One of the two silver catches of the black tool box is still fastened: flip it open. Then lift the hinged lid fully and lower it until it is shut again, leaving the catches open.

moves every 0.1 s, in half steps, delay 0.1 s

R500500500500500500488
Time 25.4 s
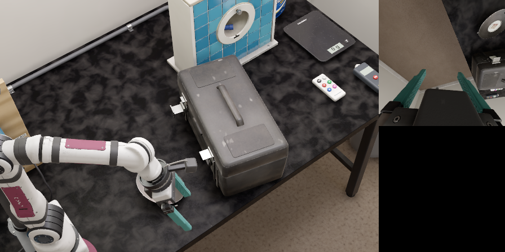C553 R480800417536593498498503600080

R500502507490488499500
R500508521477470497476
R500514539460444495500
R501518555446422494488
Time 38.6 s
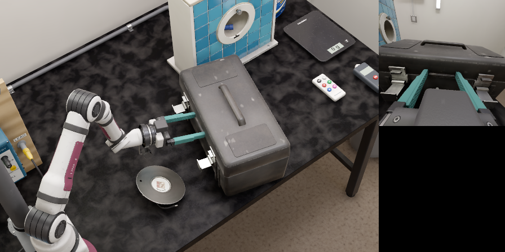C553 R487847516592520534535500406070

R482502492499500503500
R471494489495500512500
R459486484491500521500
R451474479488500528500
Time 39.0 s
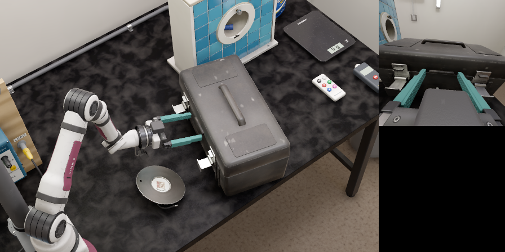C553 R482847515590526534535500406080

R449464479487502533500
R452458481486502536500
R461460483487500533500
R476474491491500521500
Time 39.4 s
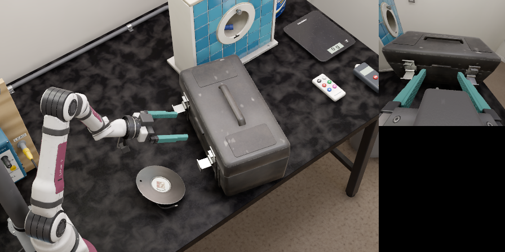C553 R473840511584545531535500406080

R490490499496500509500
R498498501499500503500
hold
hold
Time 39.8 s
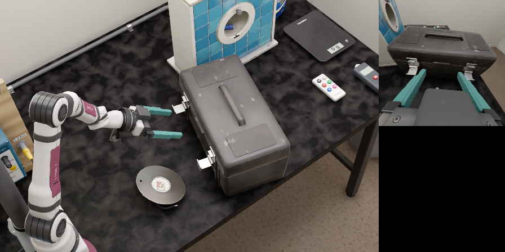C553 R469837510579554529535500406080

hold
hold
hold
hold
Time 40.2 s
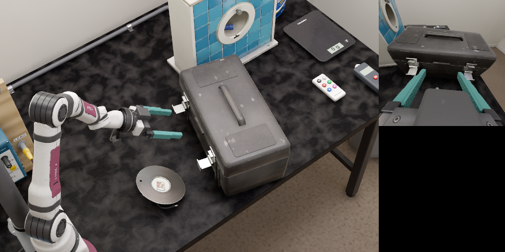C553 R469837510579554529535500406080

hold
hold
hold
hold
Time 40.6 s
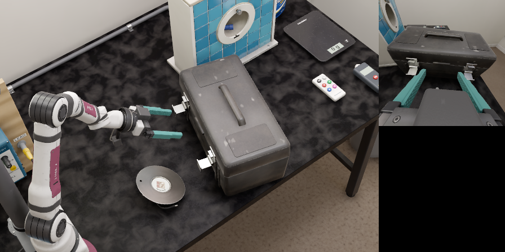C553 R469837510579554529535500406080

done
